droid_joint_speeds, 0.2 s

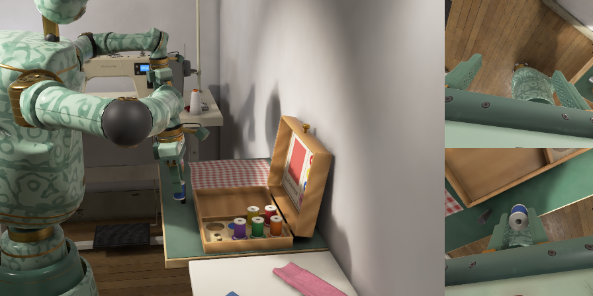R joints 108 55 -102 134 -132 99 -118, 410 -211 81, 13 -3 -99, -22 -98 0, 27. L joints 101 85 -81 126 127 -115 95, 407 391 145, 9 3 -99, 29 -96 -1, 110. Torso joints 239. Base. Camera 327 -1482 619, 14 93 -33, 99 -15 0

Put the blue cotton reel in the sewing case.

[0.27, 0.23, 0.05, -0.42, 0.31, 0.06, -0.71, 0.81, 0.00, -0.01, 0.00, 0.00, 0.00, -0.01, 0.01, 0.00, 0.000, 0.000, 0.000, 0.00]
